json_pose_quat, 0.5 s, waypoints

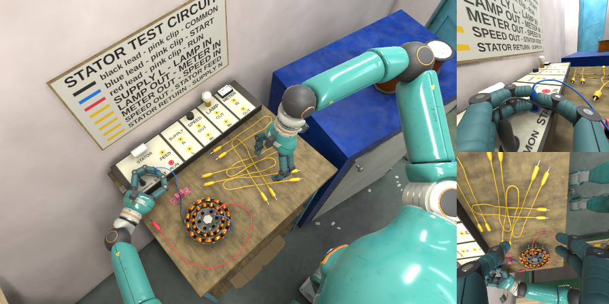R 443 -88 171, 5 25 -97, -97 23 1, 72, tips 0 -46 146, 12 44 146, -12 44 146. L 717 115 56, 37 -93 -1, -91 -36 -18, 3, tips 0 12 130, 12 -9 131, -12 -7 132. Base. Camera 253 241 942, 34 -32 -88, -73 -68 -3
{"right": {"position": [0.443, -0.088, 0.171], "rotation": [0.097, -0.616, 0.777, 0.082], "gripper": 0.072, "thumb": [0.000, -0.046, 0.146], "index": [0.012, 0.044, 0.146], "middle": [-0.012, 0.044, 0.146]}, "left": {"position": [0.717, 0.115, 0.056], "rotation": [0.342, 0.550, -0.449, 0.615], "gripper": 0.003, "thumb": [0.000, 0.012, 0.130], "index": [0.012, -0.009, 0.131], "middle": [-0.012, -0.007, 0.132]}, "base": [0.000, 0.000, 0.000]}

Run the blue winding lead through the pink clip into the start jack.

{"right": {"position": [0.444, -0.087, 0.171], "rotation": [0.097, -0.616, 0.777, 0.083], "thumb": [0.000, -0.045, 0.146]}, "left": {"position": [0.717, 0.117, 0.059], "rotation": [0.340, 0.557, -0.450, 0.610], "gripper": 0.000, "thumb": [0.000, -0.009, 0.114], "index": [0.012, 0.008, 0.120], "middle": [-0.012, 0.013, 0.119]}}
